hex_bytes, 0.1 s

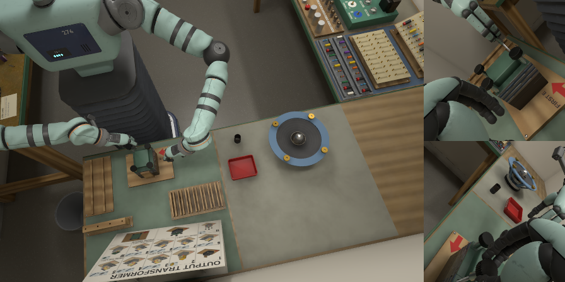R -383 928 362, 0 100 -1, 100 0 3, 17, tips 13 25 104, 20 54 105, 5 55 105. L -192 936 316, 0 100 0, 98 0 21, 30, tips 13 -18 104, 20 -60 105, 5 -61 105. Base. Camera 1097, -6 93 37, 100 7 0

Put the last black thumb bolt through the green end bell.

7FE803821800800800F7E8008008008008008008008008008008008008008008009F4800800800800800800800800800800800800
